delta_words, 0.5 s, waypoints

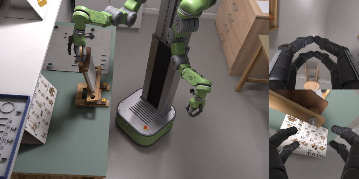R -212 1148 1201, -13 97 -19, 51 -10 -85, 67, tips 18 -41 144, 18 42 144, -18 42 144, -18 -42 144. L 500 1429 1072, 0 100 0, 96 0 28, 0, tips 19 5 146, 18 -7 146, -18 -7 146, -18 6 146. Base. Camera 1579, 7 76 65, 100 -10 0

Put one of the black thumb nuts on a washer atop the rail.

R open 59t501467503i500532503m500532502r500468503 L right 0t500497499i500504499m500503498r500497498 B500500500
